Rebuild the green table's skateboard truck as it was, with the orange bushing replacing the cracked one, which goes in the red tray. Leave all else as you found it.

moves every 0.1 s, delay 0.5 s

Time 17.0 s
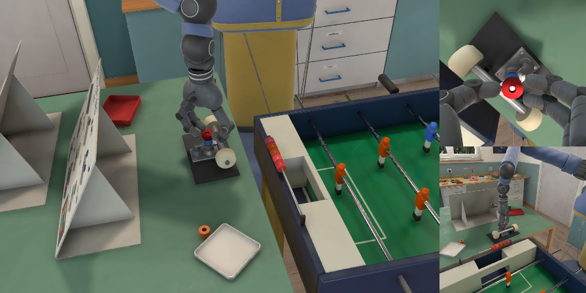C539 R476684491500600500430500571032t500472659i515526660m485526660e393555549

R501499502500548500500t500501500
R500498501500548500500
R501499501500549499500e496512499
R501499502500549499500
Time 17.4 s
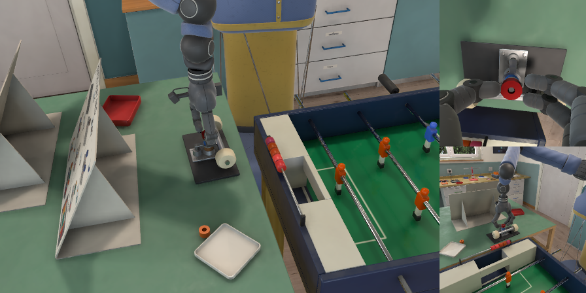C539 R476683492500600500501500600032t500471659i515526660m485526660e392558549

R502498502500549500500
R502499501500549500500e498512498
R501499501500548500500
R501498501500548499500
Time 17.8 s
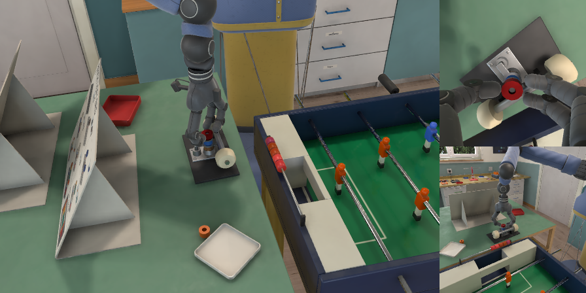C539 R476684492500600500561500580032t500472659i515526660m485526660e390562549

R502498501500549499500e497512499
R502499501501549500500
R502499501501549500500e500508498
R501499501500549500500
